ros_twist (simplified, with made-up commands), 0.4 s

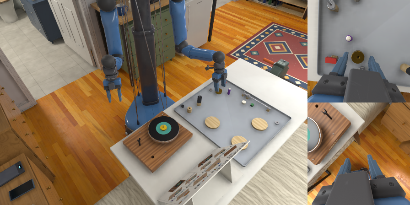R 525 -259 193, 38 -4 -92, -10 -100 0, 50. L 435 433 55, 21 12 -97, 50 -87 0, 60. Base. Camera 1448 -133 1109, -68 7 -73, 17 98 -6

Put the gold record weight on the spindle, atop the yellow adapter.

right_twist: {linear: {x: 0.000, y: 0.000, z: 0.000}, angular: {x: 0.00, y: 0.00, z: 0.00}}
right_gripper: {position: 0.050}
left_twist: {linear: {x: -0.001, y: 0.000, z: -0.043}, angular: {x: 0.00, y: 0.00, z: 0.02}}
left_gripper: {position: 0.060}
cmd_vel: {linear: {x: 0.000, y: 0.000}, angular: {z: 0.000}}
